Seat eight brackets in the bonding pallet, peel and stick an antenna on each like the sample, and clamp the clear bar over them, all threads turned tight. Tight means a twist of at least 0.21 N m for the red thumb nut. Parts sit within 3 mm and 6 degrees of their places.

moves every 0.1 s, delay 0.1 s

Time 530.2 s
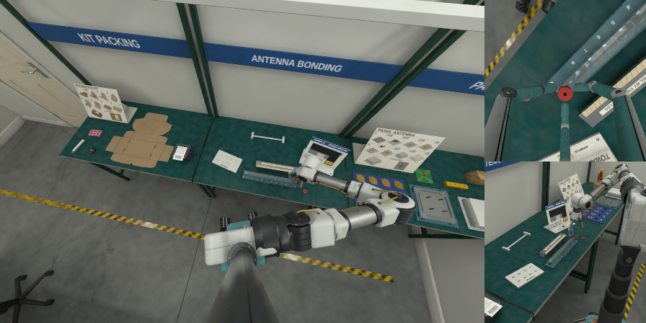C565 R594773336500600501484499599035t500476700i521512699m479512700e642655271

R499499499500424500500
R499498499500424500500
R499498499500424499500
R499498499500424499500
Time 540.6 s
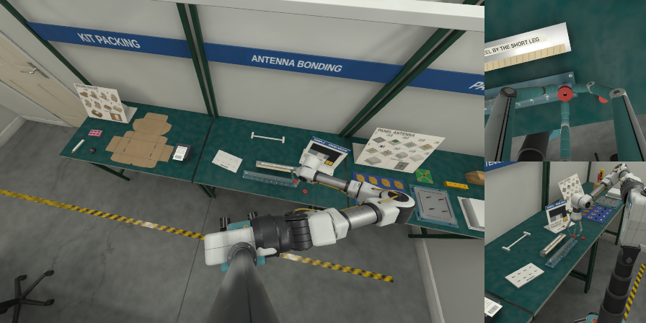C565 R594773336500600500560500420028t500479699i517510698m483510699e642654272

Rt500505500i497498500m503498500
Ri496498500m504497500
Rt500505500i496498500m504497500
Rt500501500i499499500m501499500
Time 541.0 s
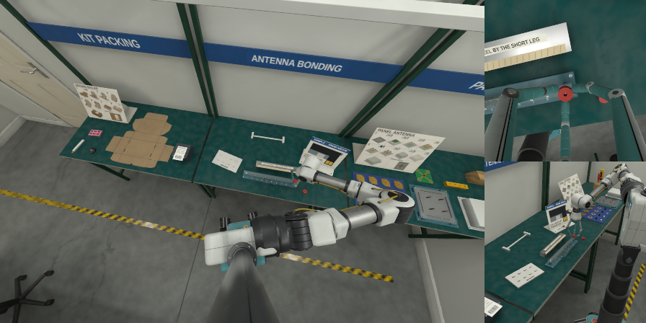C565 R594773336500600500560500420025t500481700i516510699m484510699e642654272

Rt500514495i483490493m518490493
R500499499500503500500t500526489i468481484m533481484
R500499499500522500500t500530487i464479481m537479480
R500498499501544500500t500527489i465480482m535480482
R500498499501563500500
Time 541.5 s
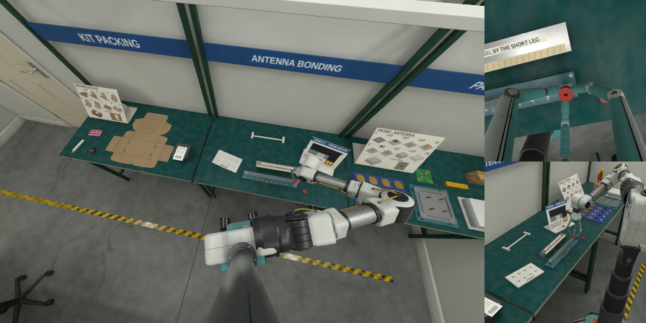C566 R594774336500600500556500417020t500484698i515509699m486508699e642655272

R500498498500572500500i464479481
R500498498500575500500m535481482
R500498498500575500500
R500498498500576500500
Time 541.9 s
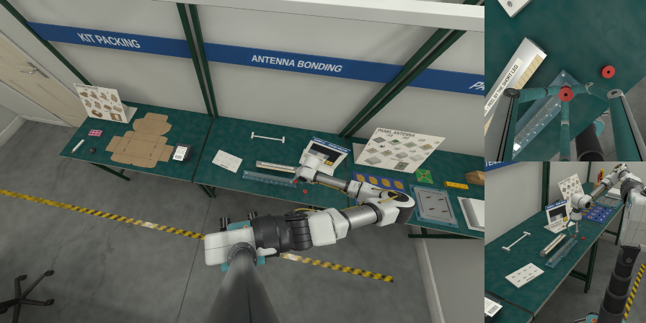C566 R594774336500600500490500401020t500484698i515509699m486508699e642654272

R500498498500576500500
R499498498500576500500
R499498498500576500500m536481481
R499498498500576500500
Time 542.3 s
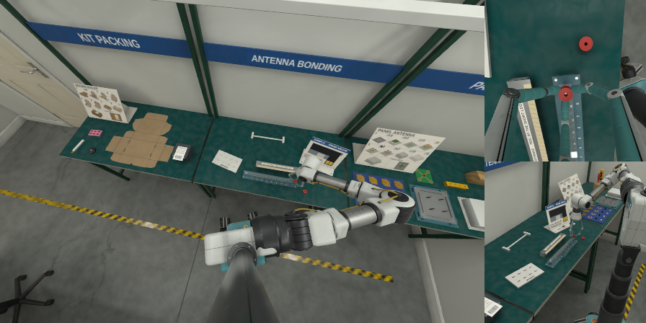C566 R594774336500600500421500439020t500484698i514509699m486508699e642654272

R499498498500576500500
R499498498500576500500
R498498498500576500500i464478481m537482481
R498498499501576500500
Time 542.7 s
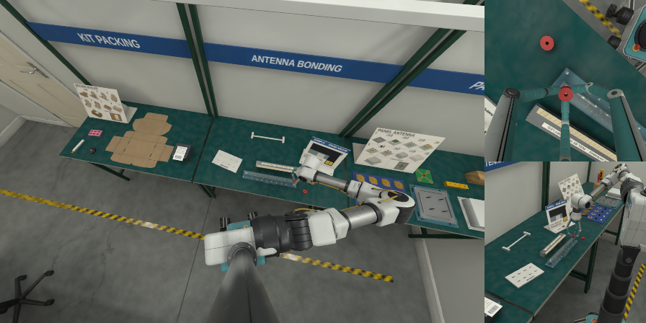C566 R595774335500600500401500516020t500484698i515509699m486508699e642654272

R498498499501576500500
R498497499501576500500
R498497499500576501500
R498497499500576501500t500520493i471485487m527486488
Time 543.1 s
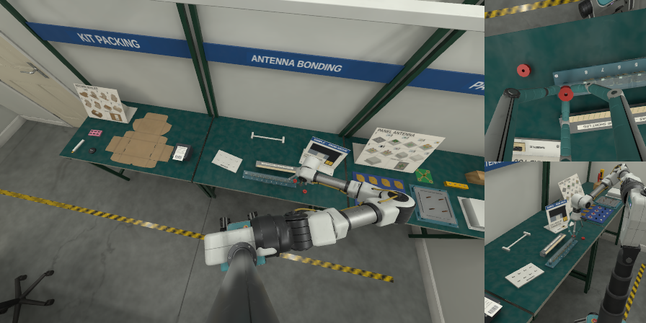C565 R594774336500600500444500583020t500484698i515508699m487509699e642654272

R498497500500576501500t500518494i473486488m526487489
R498497500500576500500t500521492i469484485m529485486
R499498500500576500500t500524491i466481483m533483484
R499498500501576500500t500527489i463479481m536481481
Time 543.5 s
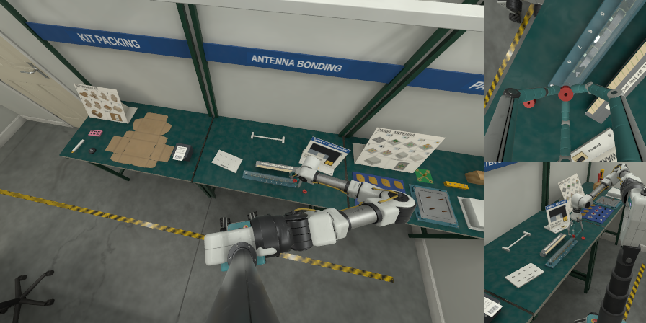C565 R594774335500600500522500598020t500484698i515509699m486509699e641654272

R499497500501576500500
R499497500501576500500i463480481
R499497500500576500500m536482482
R500497500500576500500
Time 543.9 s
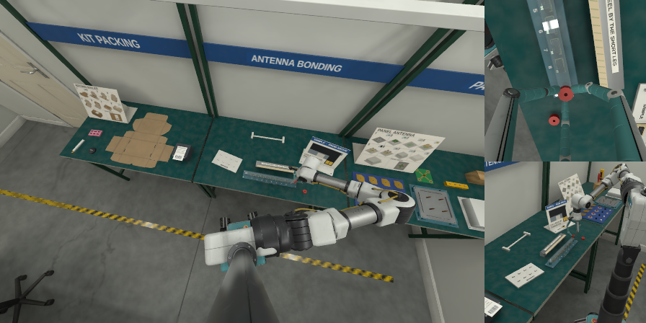C565 R594774335500600500586500551020t500484698i515509699m486508699e641654272

R500497500500572500500
R500497500500553500500
R500497500500531500500
hold
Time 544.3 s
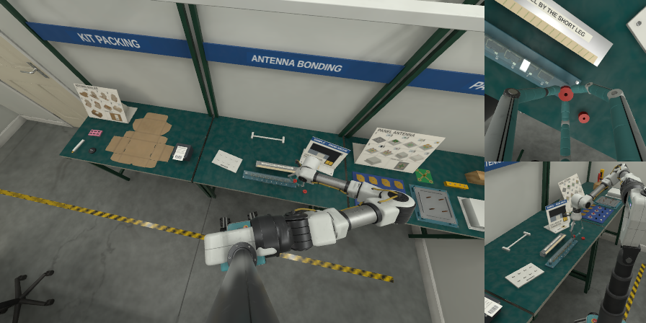C566 R594774335500600500598500478020t500484698i515509699m486508699e642654272

hold
hold
hold
Rt500519493i472484487m528487487
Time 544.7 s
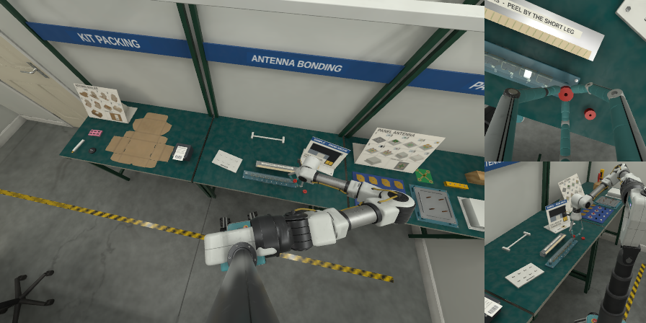C566 R594774335500600500594500467020t500484698i515509699m486508699e642654272

Rt500507498i490494497m510495497
Rt500499500i501500500m499500500
Rt500499500i501501500m499501500
R500498499t500499500i502501500m499501500
Rt500499500i502501500m499501500
Rt500498499i503502500m499501499
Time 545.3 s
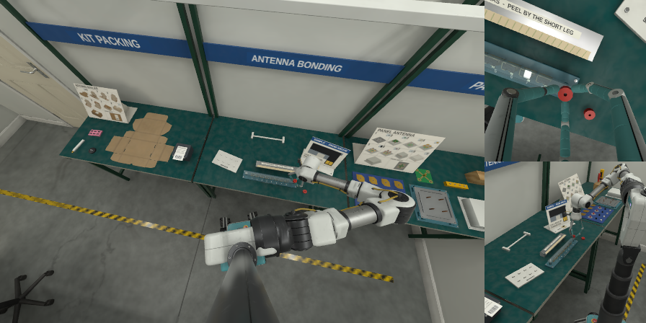C565 R594773336500600500594500467026t500481699i517510699m483510700e642654272

Rt500498499m499502499
Rm499501500
Rt500499501m498501501
R499499499500496500500t500499501i501500500
R499499499500478499500t500498501
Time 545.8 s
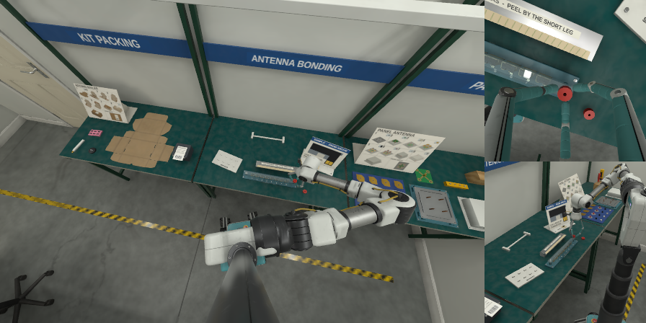C565 R595773336500600500594500467031t500479698i519512699m481511699e642654272

R499499499500456499500m499500500
R499499499500438499500
R498499499500429500500
R498499499500425500500
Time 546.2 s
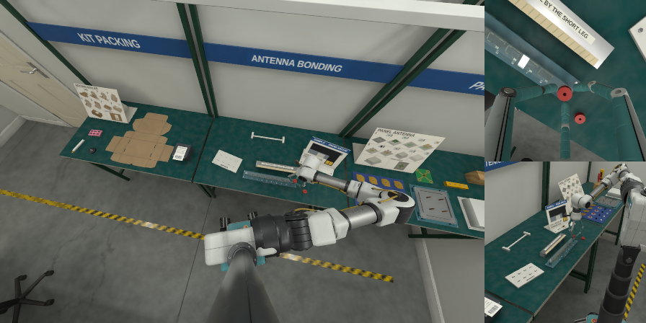C565 R595773336501600500600499501034t500477699i520512699m480512700e642654272

R499499499500424500500
R499498498500424500500
R499498498500424500500
R499498499500424500500
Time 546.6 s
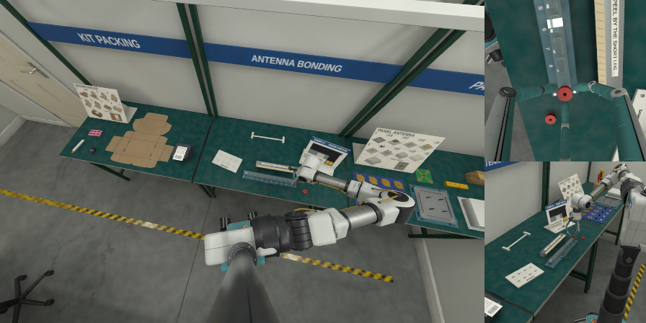C565 R594774336500600500568500573034t500477699i520512699m480512700e642654272

R499499499500424499500
R499499499500425499500
R499499499500425499500
R499499499500424500500
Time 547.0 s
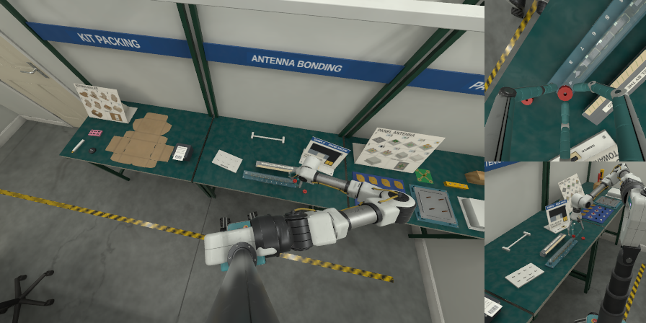C565 R594773336500600501494499600034t500477699i520512699m480512700e642654272

R499499499500424500500
R500499499500424500500
R499498499500424499500
R499498499500424499500
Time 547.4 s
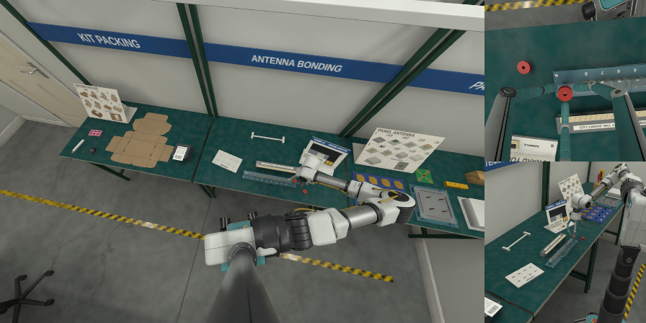C565 R594774336500600500423499564034t500477699i520512699m480512700e642654272

R499498499500424499500
R499499499500424499500
R499499499500424500500
R499499499500424500500
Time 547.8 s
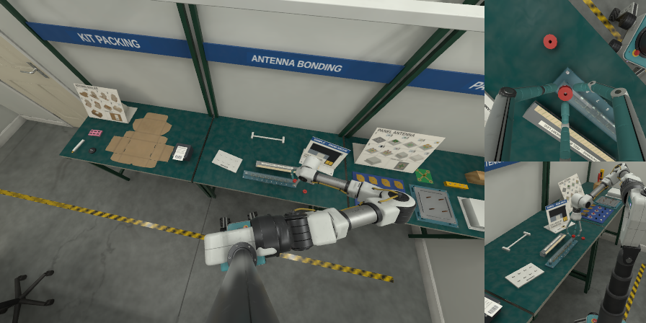C565 R594773336500600500401500488034t500477699i520512699m480512700e642654272

R499499499500424500500
R499499499500424499500
R499499499500424499500
R499499499500424499500
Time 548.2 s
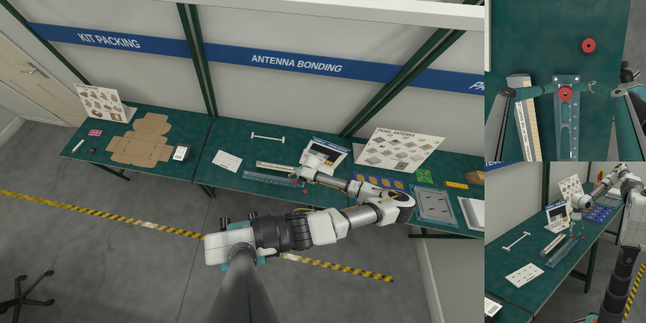C565 R594773336500600500441500419034t500477699i520512699m480512700e642654272

R499498499500425500500
R499499499500425500500
R499499499500428500500
R499499499500447500500
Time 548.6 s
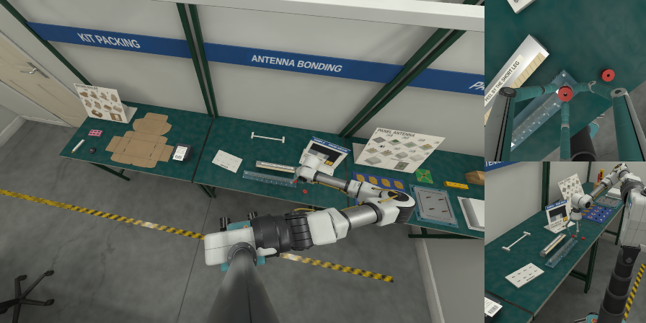C565 R594773336500600500517500402034t500477699i520512699m480512700e642654272

R499498499500468500500
R499498499
Rt500502500i498499500m503499500
Rt500504500i496498500m505497500
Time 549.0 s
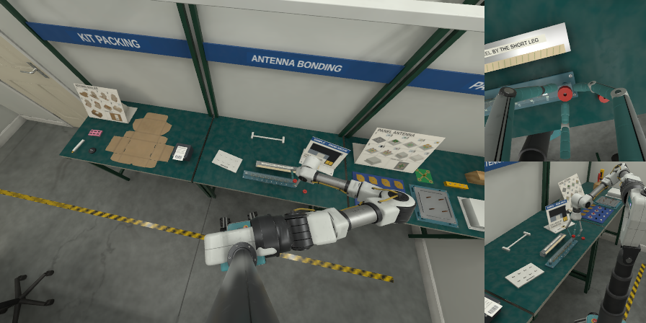C565 R594773336500600500560500420034t500477699i520512699m480512700e642654272

hold
Rt500504500i496498500m505497500
R499499499t500504500i496498500m500500499
Rt500504500
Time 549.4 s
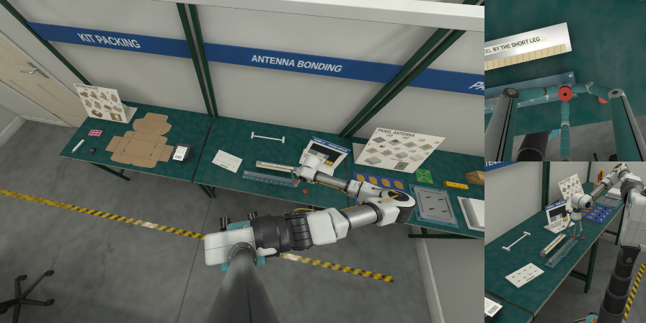C565 R594773336500600500561500421024t500482699i516509699m483510700e642654272

Rt500511496i485491494m518490493
Rt500521491i473484487m532482486
R499499499500504500500t500518493i477486489m527484489
R499498499501523500500t500520493i474485488m527482488
R499498499501545500500t500521492i472484487m528481487
R499498499501563500500t500522492
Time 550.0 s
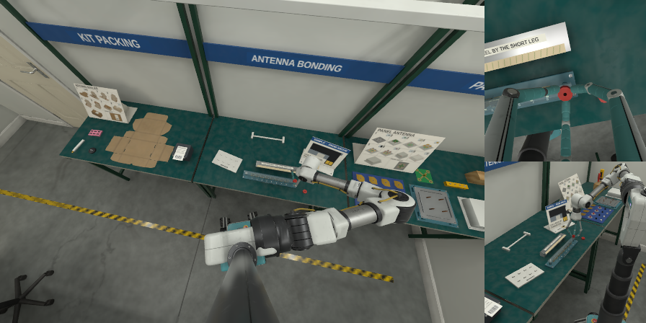C565 R594774336500600500556500417020t500483698i514508699m486510699e642654272

R499498499500572500500
R499498500500575500500
R499498499500576500500
R499498499500576500500
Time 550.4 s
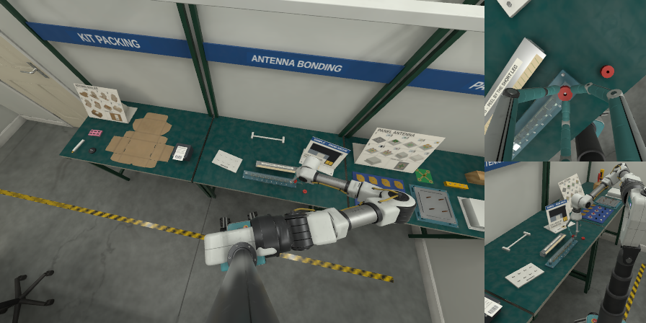C565 R594774336500600500489500401020t500483698i514509699m486510699e642654272

R499498499500576500500
R499498499500577500500t500521492m527480487
R500498499500577500500
R500498499501577500500
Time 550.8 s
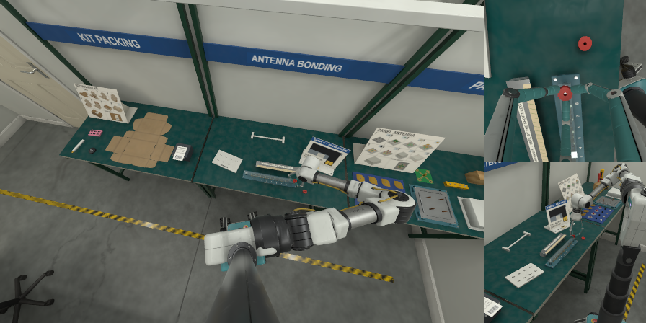C566 R594774336500600500420500440020t500483698i514509699m486509699e642654272

R500498499501576500500
R499498499500576500500t500523491i470482485m529479485
R499498499500576500500t500526490i466480483m533476483
R500498499500577500500t500530488i463477480m537474480
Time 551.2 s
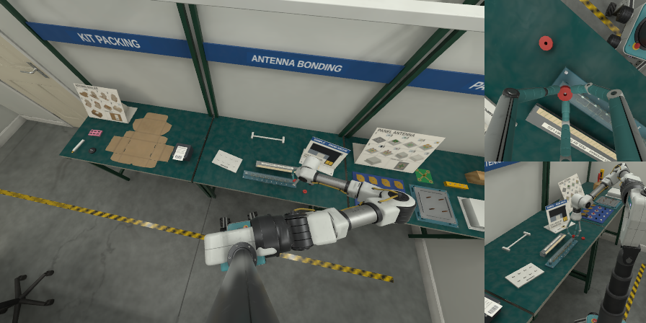C565 R594774336500600501401500517020t500483698i514509699m486509699e642654272

R500498499500577500500t500523491i471482485m528479486
R499498499500577500500i470482485m529479486
R499498499500576500500t500526490i467480483m532476484
R499498499500576500500t500530487i462478479m536474480
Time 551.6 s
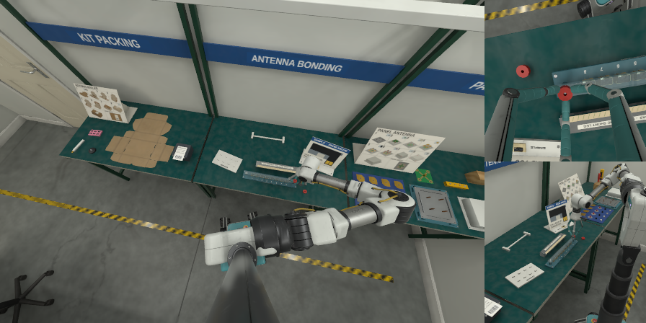C566 R594774336500600500446500584020t500483698i514508699m486509699e642654272

R499498498501573500500t500523492i470483486m527478487
R499498498501554500500t500521493i472484487m525479488
R499498499501532500500
R499498499t500521492
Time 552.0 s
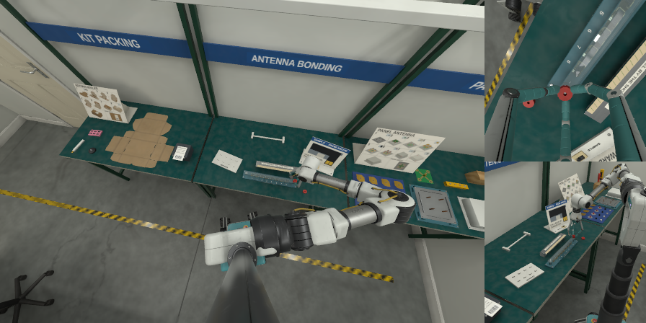C566 R594774336501600500519499598020t500483698i514508699m486509699e642654272

Rt500524491i469483485m528477486
Rt500527489i466481482m531475483
Rt500530488i462479480m534473481
R499498499500504500500
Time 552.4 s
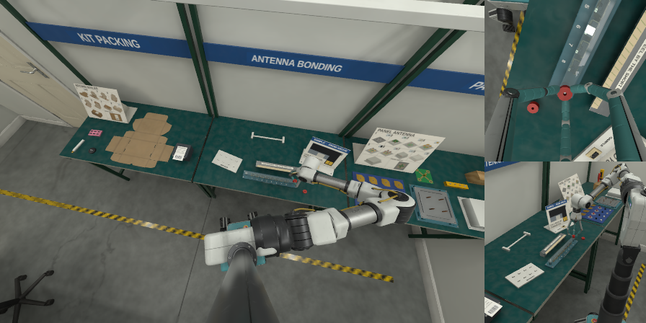C566 R594774336501600501530499595020t500483698i514508699m487509699e642654272

R499498499500523501500
R499498499500541501500t500529488i463480480m533473481
R499498499500540500500
R499498499500527500500
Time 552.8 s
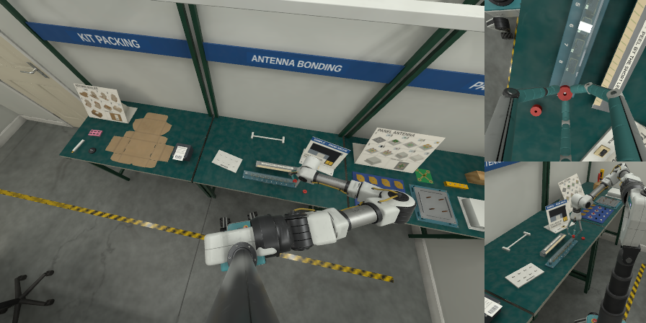C566 R594774336500600501547500589020t500483698i514508699m487509699e642654272

hold
Ri462481480m532471481
hold
hold
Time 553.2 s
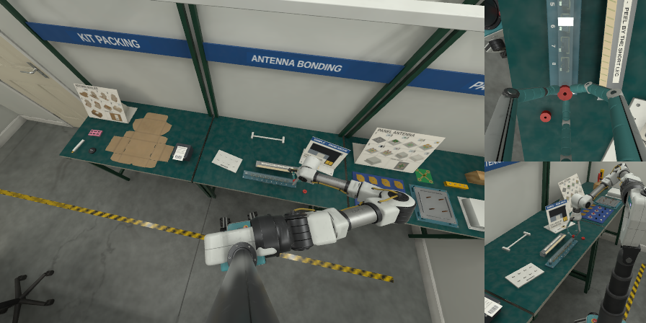C565 R594774336500600500565500576020t500483698i515507699m487510699e642654272

R498498499500517500500
R498498499500531500500m531470481
R498498499500531500500
Ri460483480m531470481
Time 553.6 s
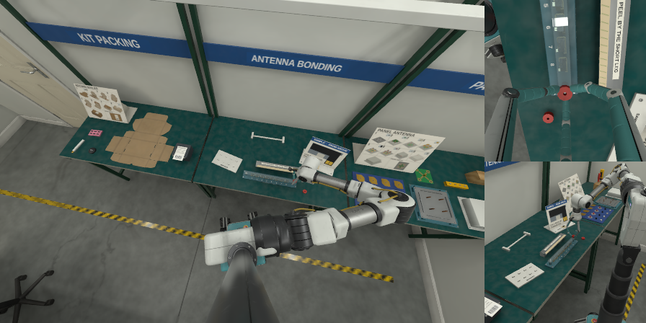C565 R594774336500600500574500567020t500483698i515506699m487509699e642654272

Rm533479482
R499498500501504500500
Ri460482480m534481483
hold
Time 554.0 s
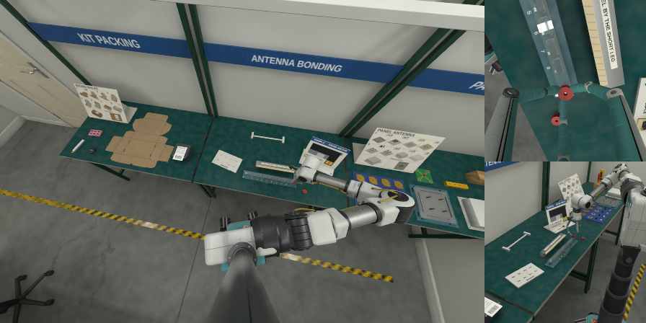C565 R594774335500600500585500553019t500484698i516507699m485504699e642654272

hold
R499498500500517500500
R499498500500531500500
R499498500500531500500t500527489i460483480m534481483
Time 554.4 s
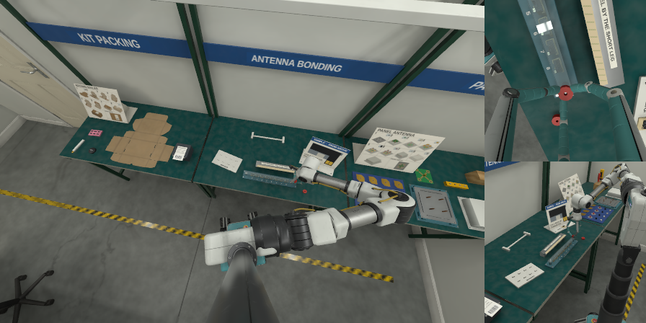C565 R594774335500600501586499550019t500484698i516507699m486505699e642654272

R499498501500521500500
Ri456486479m531478483
Ri455488479m529477483
hold
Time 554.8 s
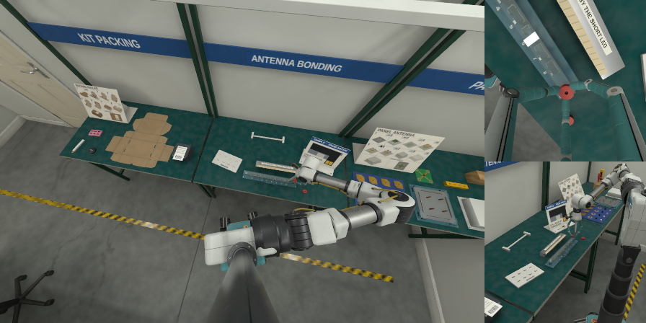C565 R594774335500600500596500526020t500484698i519504699m489508699e642654273

Rt501527489i453489478m529476483
R499497502501503500500
R499497502501517500500
R499497502501531500500t501527489i452489478m530475483
